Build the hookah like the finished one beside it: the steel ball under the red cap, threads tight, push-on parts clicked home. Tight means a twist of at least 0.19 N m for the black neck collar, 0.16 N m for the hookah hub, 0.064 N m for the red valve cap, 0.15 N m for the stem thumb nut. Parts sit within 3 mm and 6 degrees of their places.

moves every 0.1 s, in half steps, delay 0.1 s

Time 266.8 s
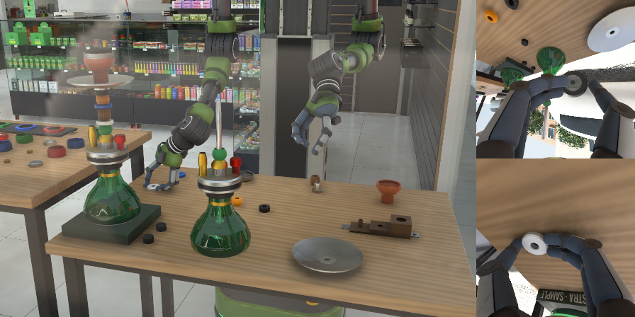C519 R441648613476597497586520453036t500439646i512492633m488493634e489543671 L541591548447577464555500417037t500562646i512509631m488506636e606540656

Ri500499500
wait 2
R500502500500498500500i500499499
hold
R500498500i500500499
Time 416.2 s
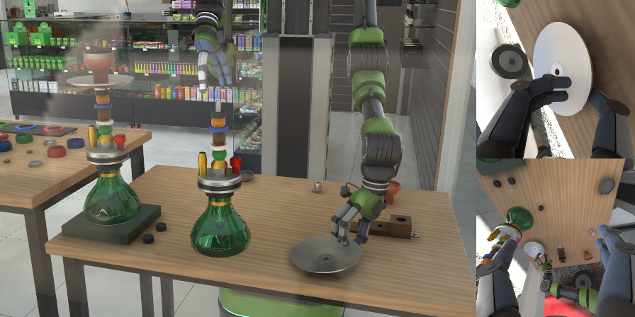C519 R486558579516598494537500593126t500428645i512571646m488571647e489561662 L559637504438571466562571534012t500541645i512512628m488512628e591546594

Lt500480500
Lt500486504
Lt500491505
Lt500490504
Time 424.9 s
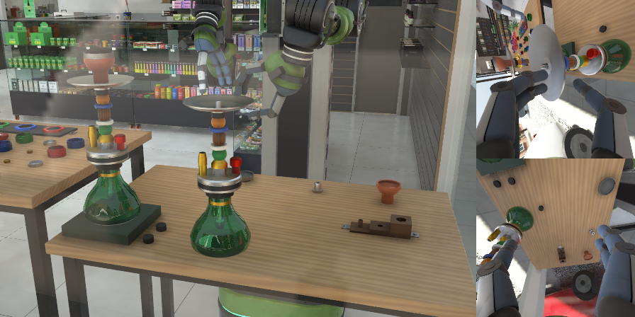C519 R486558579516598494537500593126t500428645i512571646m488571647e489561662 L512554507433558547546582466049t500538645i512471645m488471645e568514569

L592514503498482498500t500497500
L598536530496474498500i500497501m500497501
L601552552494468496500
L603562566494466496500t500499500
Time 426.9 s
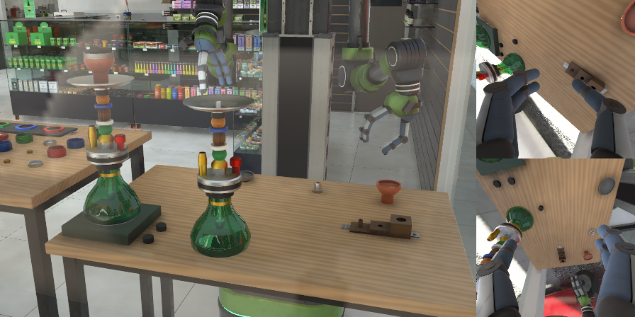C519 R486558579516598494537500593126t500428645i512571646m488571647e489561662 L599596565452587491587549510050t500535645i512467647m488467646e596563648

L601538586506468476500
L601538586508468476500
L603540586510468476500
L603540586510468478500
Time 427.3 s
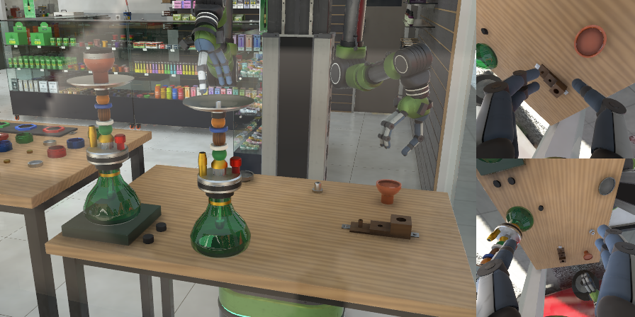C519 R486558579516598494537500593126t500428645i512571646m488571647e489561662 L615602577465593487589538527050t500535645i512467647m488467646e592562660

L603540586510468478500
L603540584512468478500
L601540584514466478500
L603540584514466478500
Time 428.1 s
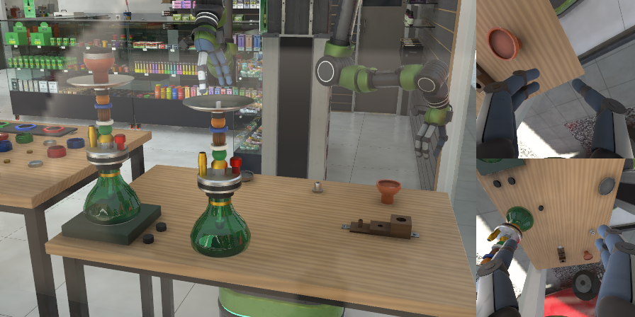C519 R486558579516598494537500593126t500428645i512571646m488571647e489561662 L651616606491599493577511563050t500535645i512467647m488467646e582561661

L585532569516474484500
L565524551512480488500
L547518535508486492500
L524510520
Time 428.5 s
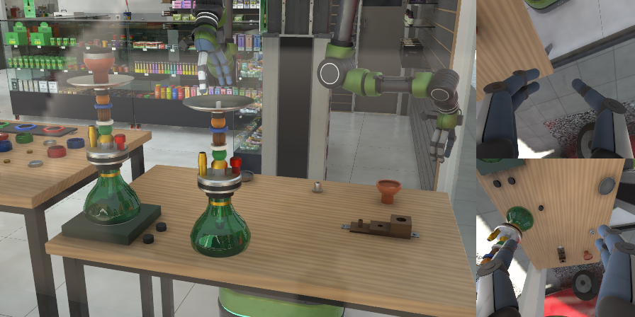C519 R486558579516598494537500593126t500428645i512571646m488571647e489561662 L663621616499600499569501573050t500535645i512467647m488467646e584561657

L512504510
hold
hold
hold
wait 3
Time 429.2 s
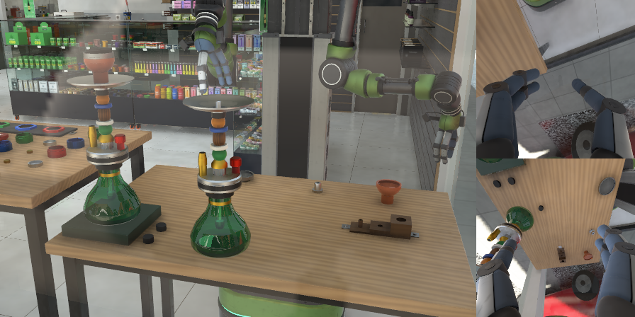C519 R486558579516598494537500593126t500428645i512571646m488571647e489561662 L664621617500600500568500574050t500534645i512467647m488467646e584562656

L498500500
hold
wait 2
B500499499
B498495493
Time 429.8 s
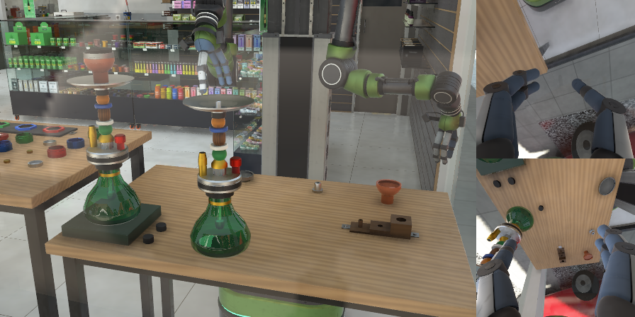C519 R486558579516598494537500593126t500428645i512571646m488571647e489561662 L664622616500600500568500574050t500535645i512467647m488467646e584562656

B496486481
B493476467
B491466454
B488458444
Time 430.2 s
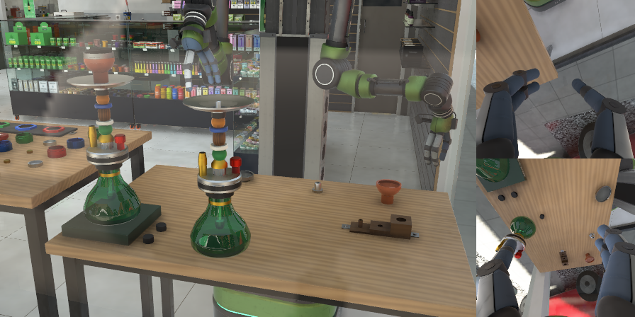C519 R466558593515599492547500588126t500428645i512571646m488571647e479561673 L646622610500600500575500566050t500535645i512467647m488467646e573561659

B486452435
B484448429
L503500504500500500500 B483446426
B483446425
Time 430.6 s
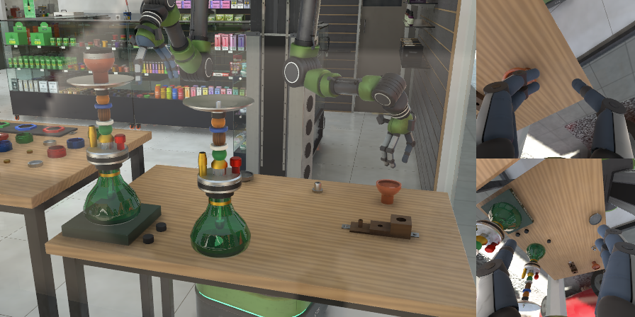C519 R433558622514598489563500578126t500428645i512571646m488571647e460561701 L614621606500600500586500550050t500534645i512467647m488467646e549562667

B484447427
B485451432
B487456440
B489463450
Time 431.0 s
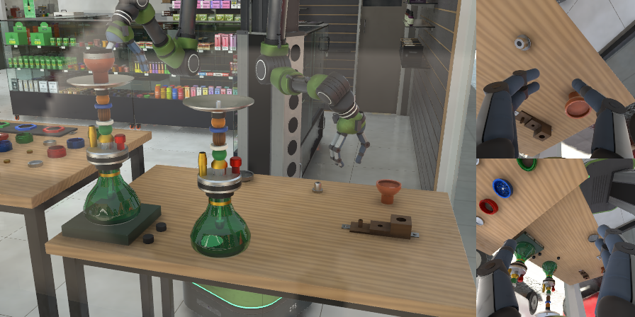C519 R405558661511598486577500563126t500428645i512571646m488571647e448561732 L579621608500600500595500532050t500534645i512467647m488467646e528562680

L505502497 B492472461
B495482474
B498492488
hold
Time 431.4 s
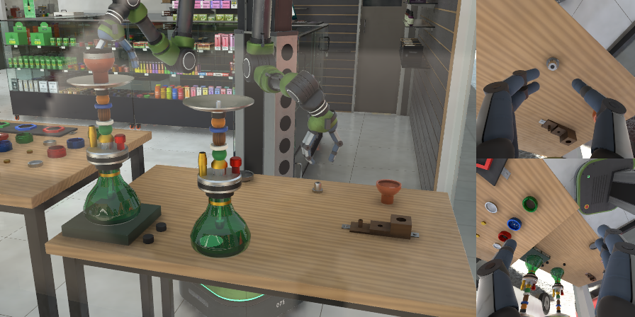C519 R396558678510598485582500557126t500428645i512571646m488571647e445561745 L565621610500600500597500524050t500534645i512467647m488467646e521562687

hold
hold
hold
hold
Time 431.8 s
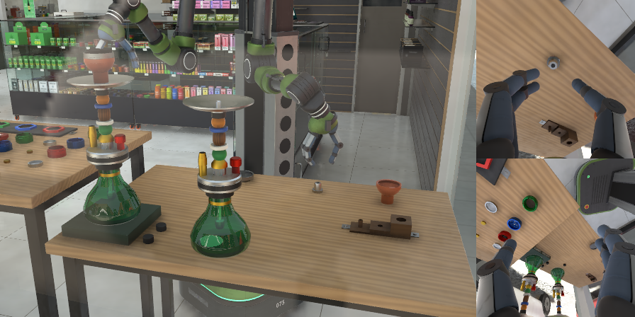C519 R397558676510599486582500557126t500428645i512571646m488571647e445561744 L566622609500600501597500524050t500535645i512467647m488467646e521562687

hold
hold
hold
L501510502t500498500i500503500m500502500
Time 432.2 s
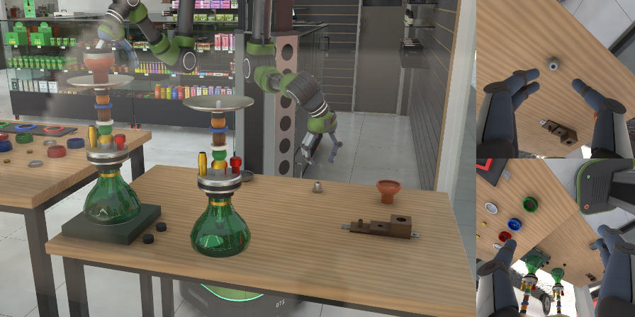C519 R397558677510598486582500557126t500428645i512571646m488571647e445561744 L565622610500600500597500524050t500534645i512467647m488467646e521562687

L501520502t500495500i500505500m500505500
L499540503i500505500
L497558502t500495500i500505500m500505500
L497572502t500495500i500505500m500505500
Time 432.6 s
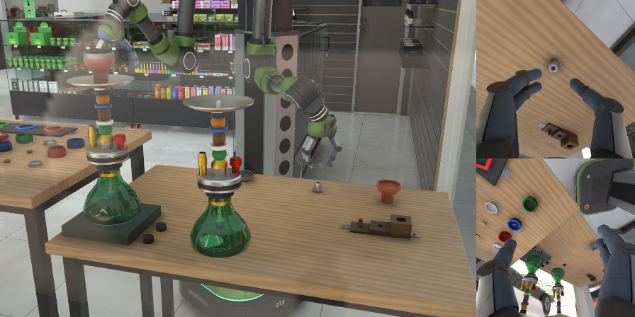C519 R397558677510598486582500557126t500428645i512571646m488571647e445561744 L565629610500600501597500524039t500529645i512473647m488473646e521562686

L497576502t500495500i500505500m500505500
L498570501t500495500i500505500m500505500
L498558501t500495500i500505500m500505500
L498540501t500495500i500505500m500505500
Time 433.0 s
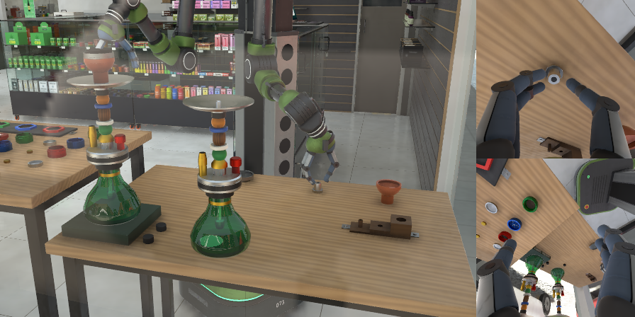C519 R397558677510598486582500557126t500428645i512571646m488571647e445561744 L565640610500600501597500524028t500523645i512479647m488478646e522562684

L499522503t500495500i500505500m500505500
Lt500495500i500505500m500505500
L501502502t500495500i500505500m500505500
Lt500495500i500505500m500505500
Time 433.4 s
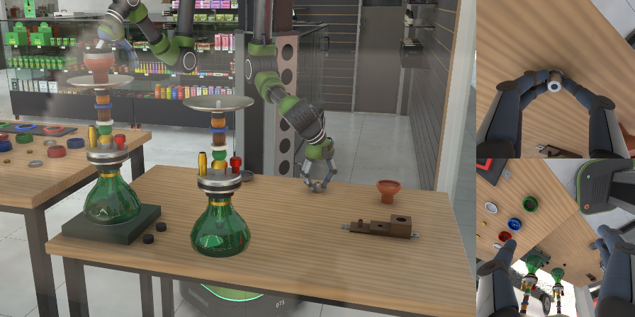C519 R397558677510598486582500557126t500428645i512571646m488571647e445561744 L565642610500600500597500524017t500518646i512483647m488483647e522562684

Lt500499500i500501500m500501500
Lt500491496i500508497m500507497
Lt500481491i500515494m500514494
Lt500475487i500521491m500520491
Li500521490m500520491
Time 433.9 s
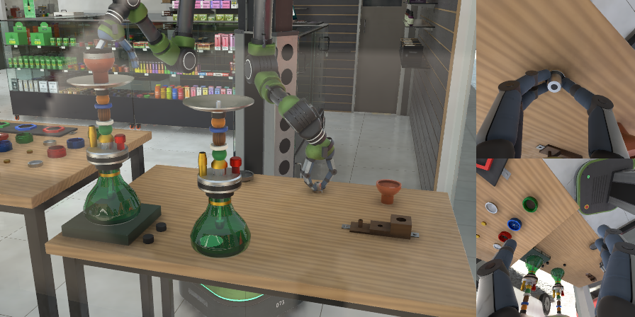C519 R397558677510598486582500557126t500428645i512571646m488571647e445561744 L565642610500600500597500524013t500514644i512485647m488484646e522562684

L501498502i500520491m500520491
L501494502
L499480498498502501500
L494462492498504501500
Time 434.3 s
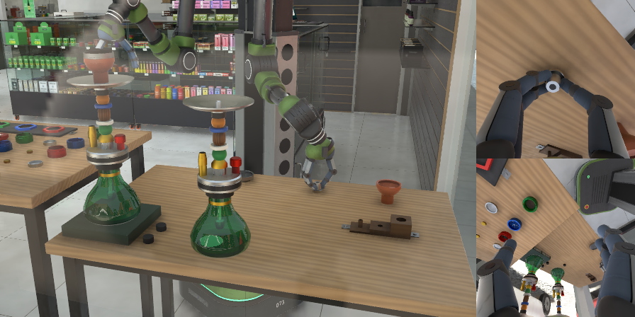C519 R397558677510598486582500557126t500428645i512571646m488571647e445561744 L565642610500600500597500524012t500514644i512485646m488485646e522562684

L485442479498508501500
L476424461500514500500
L464410444500520500500
L456402429500524500500
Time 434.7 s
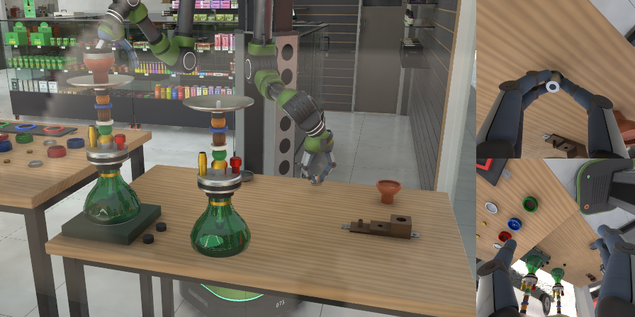C519 R397558677510598486582500557126t500428645i512571646m488571647e445561744 L561630604500600500599500517012t500514644i512485646m488485646e523562684

L451398422501528502500
L449398419499528503500
L448396417499530503500
L448398417499530503500
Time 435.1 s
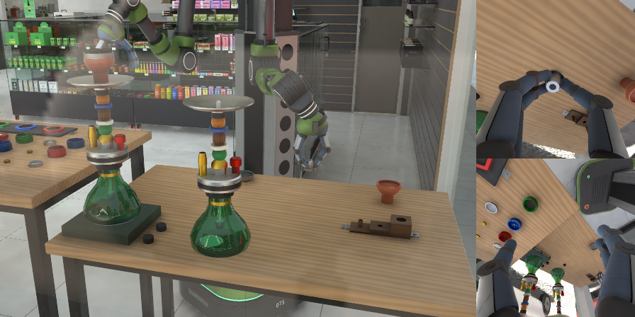C519 R397558677510598486582500557126t500428645i512571646m488571647e445561744 L553615592500600500600500503012t500514644i512485646m488485646e525563675

L448398417498530501500
L448398417498528501500
L449396419498528501500
L448396417501528502500t500479490i500520491
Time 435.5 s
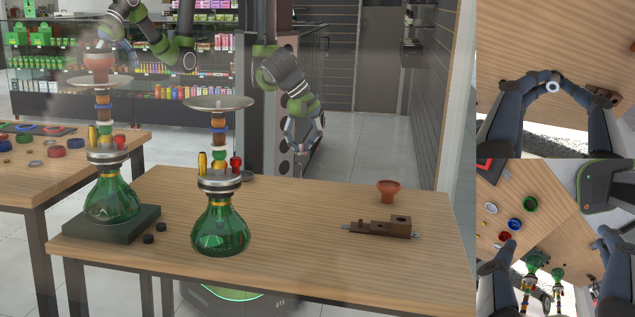C519 R397558677510598486582500557126t500428645i512571646m488571647e445561744 L543596575499600500599501483012t500514644i512485646m488485646e526562662

L449396419501530502500
L448396417501530502500
L449396419499530503500
L449396419499530503500
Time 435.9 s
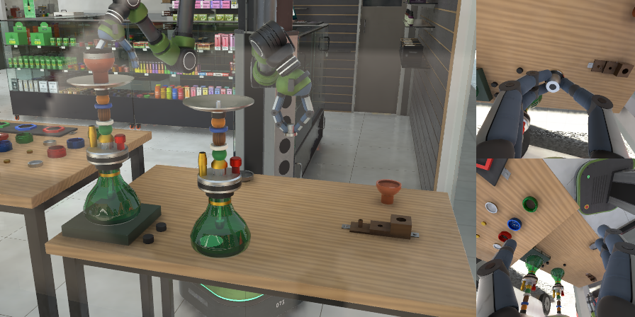C519 R397558677510598486582500557126t500428645i512571646m488571647e445561745 L535580563499600501595502468012t500514644i512486646m488485646e524559645

L449396419498528501500
L449396419498528501500
L446396418498528501500
L446396418498530501500
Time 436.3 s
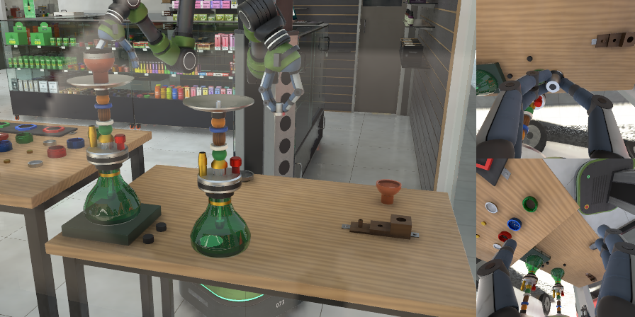C519 R397558677510598486582500557126t500428645i512571646m488571647e445561745 L526563548498600501588502453012t500514644i512486646m488485646e520551627

L441406422500526500500
L435420423500522500500
L420444429502516499500
L406468434501510497500
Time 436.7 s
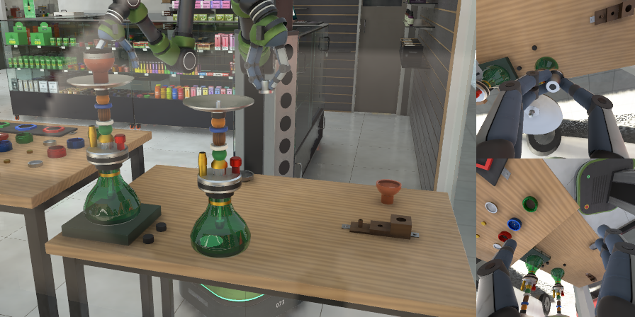C519 R397558677510598486582500557126t500428645i512571646m488571647e445561745 L514547533498600502579503439012t500514644i512486646m488485646e514540612

L396490440498508497500
L397502449496508498500
L412506461496508501500
L439506474496506501500
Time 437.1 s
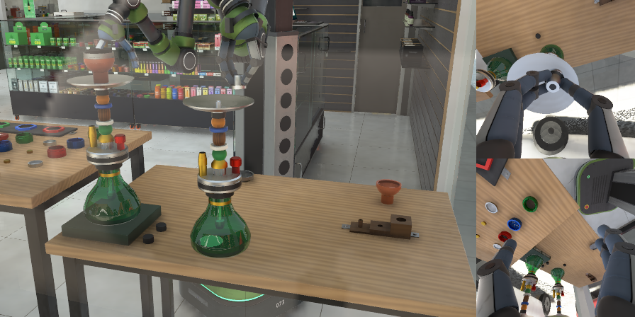C519 R397558677510598486582500557126t500428645i512571646m488571647e445561745 L499547524500600502577501436012t500514644i512486646m488485646e506532606

L464502486
L482500495
L492498498498502501500
hold
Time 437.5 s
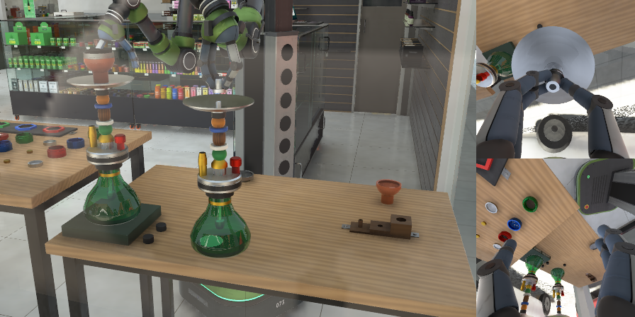C519 R397558677510598486582500557126t500428645i512571646m488571647e445561745 L492547521500600500575500434012t500514644i512486646m488485646e503531605

hold
hold
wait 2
Lt500480491i500521490m500520491
hold
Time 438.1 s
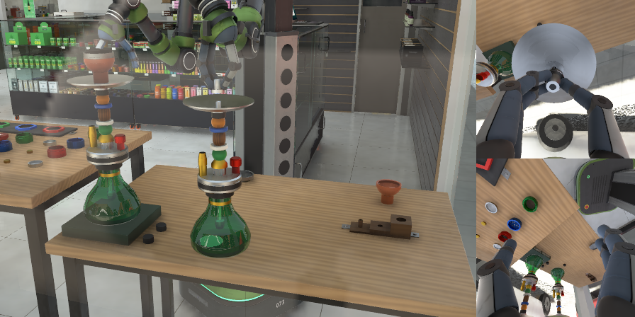C519 R397558677510598486582500557126t500428645i512571646m488571647e445561745 L492548520500600500575500434012t500514644i512486646m488485646e503531605

L501496504
hold
hold
L501502504t500470483i500528485m500528486
L501510504t500468480i500530483m500530484
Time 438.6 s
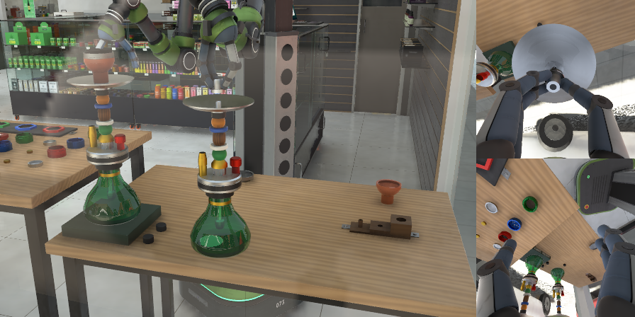C519 R397558677510598486582500557126t500428645i512571646m488571647e445561745 L492548521500600500575500434011t500514644i512486646m488486646e503531606

L499520503503500501500t500467480
L499528503
L499530503503500501500
L501530504
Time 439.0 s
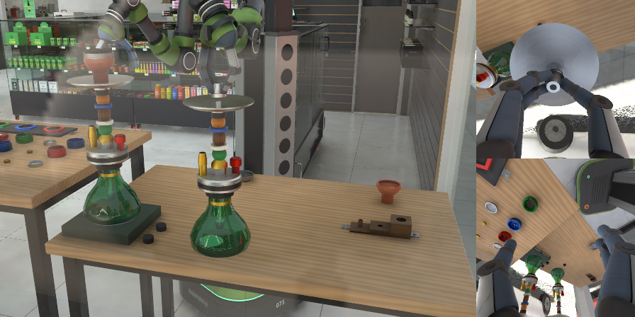C519 R397558677510598486582500557126t500428645i512571646m488571647e445561745 L492552521499600502575501434011t500514644i512487646m488486646e504532606

L501528504
L502530506
L503536505
L503538505
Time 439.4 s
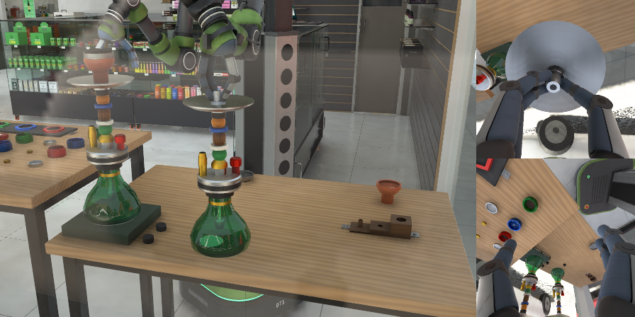C519 R397558677510598486582500557126t500428645i512571646m488571647e445561745 L492555521499600501575501434011t500514644i512487645m488486645e504533607

L503540505t500466477i500528485m500528485
L504538502
hold
L504528502
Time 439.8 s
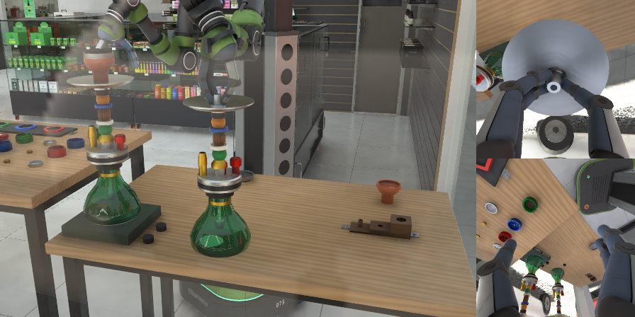C519 R397558677510598485582500557126t500428645i512571646m488571647e445561745 L492556521499600500575501434011t500515643i512487645m488486645e504533608

L504520502
L504512502
L503504501
L503498501
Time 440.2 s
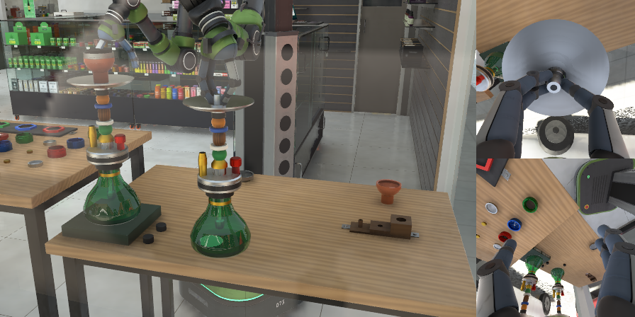C519 R396558677510598486582500557126t500428645i512571646m488571647e445561745 L492556521499600501575502434011t500515643i512487645m488486645e504533607

hold
hold
hold
hold
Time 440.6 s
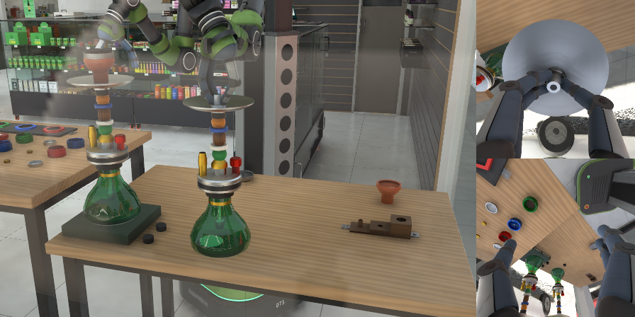C519 R397558677510598486582500557126t500428645i512571646m488571647e445561745 L492556521499600502575502434011t500514643i512487645m488486645e504533607

Lt500467480i500527487m500526487
L502498503t500472485i500522490m500522490
L502494503t500477489i500518493m500518493
L502490503t500483493i500514495m500514495
L502486503t500489496i500509497m500509497
L502482503t500495499i500505499m500505499
L502482503t500497500i500504499m500503499
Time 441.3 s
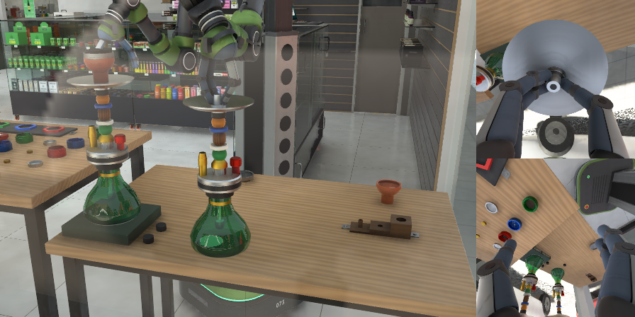C519 R397558676510599486582500557126t500428645i512571646m488571647e445561745 L492556521499600502575502434013t500515644i512485646m488485646e504533607

Lt500498500i500503499m500503499
Lt500498500m500503499
Lt500499500i500502499m500503499
Lm500502499
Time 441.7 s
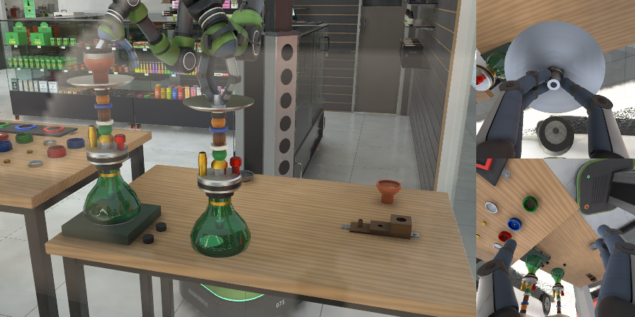C519 R397558677510598486582500557126t500428645i512571646m488571647e445561745 L492554521499600502575502434015t500516645i512485647m488483647e504533607

Lt500499499
Li500502499
Lm500502499
Lt500500501i500501499m500501499
Li500501500m500501500
L499492503t500502500i500499500m500499500
L499484503t500503500i500497500m500497500
L503472505t500504500i500496500m500496500
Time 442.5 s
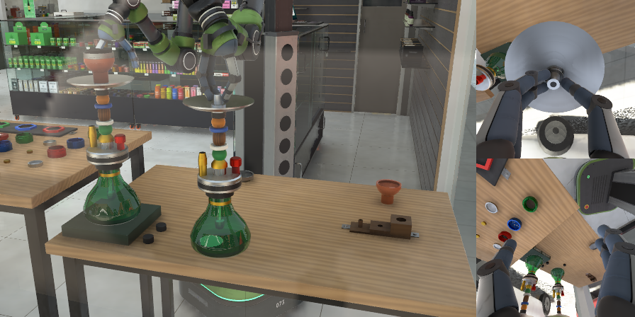C519 R397558677510598486582500557126t500428645i512571646m488571647e445561745 L492553521499600502575502434019t500518645i512483647m488481647e504532607

L507458507500498500500t500508500i500491500m500492500
L523454516t500515500i500485500m500485500
L541458528501494502500t500522500i500478500m500479500
L566474542501492502500t500526500i500474500m500475500
